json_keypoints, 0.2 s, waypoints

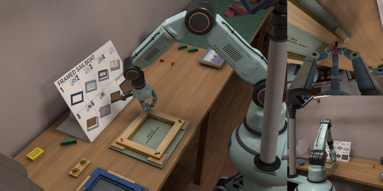R 450 48 66, -16 -33 -93, 23 -93 29, 6, tips 0 -11 146, 10 5 147, -9 6 147. Base. Camera -100 1152 1021, 38 -72 -59, -89 -46 0
{"arm": {"points": [468.5, 87.1, 177.4, 446.7, 60.0, 61.9, 452.7, 36.1, 69.2], "thumb": [0.0, -10.7, 146.5], "index": [9.7, 5.4, 146.8], "middle": [-9.1, 5.8, 146.5]}, "base": [0.0, 0.0, 0.000]}

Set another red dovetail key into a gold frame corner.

{"arm": {"points": [469.6, 86.1, 176.7, 448.8, 57.0, 61.7, 453.4, 38.4, 67.3], "thumb": [0.0, -6.0, 143.8], "index": [5.5, 1.5, 144.5], "middle": [-5.9, 3.3, 144.3]}, "base": [0.0, -0.3, 0.000]}
